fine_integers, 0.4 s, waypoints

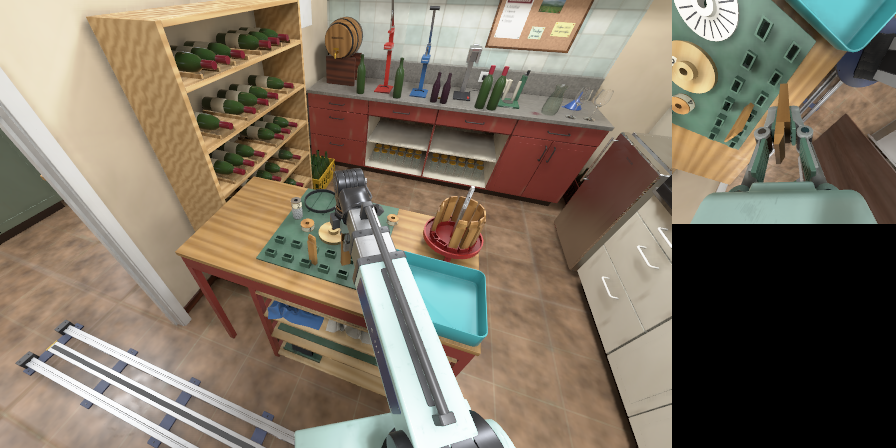R 589 40 209, 1 0 -100, -99 -14 -1, 13. Base. Camera 37 157 828, 72 -11 -69, -15 -99 0
58899,3974,20871,-23673,20569,-66,1265,0,0,0

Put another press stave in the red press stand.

62055,-14064,21092,-17163,26286,-63,0,8,16,2
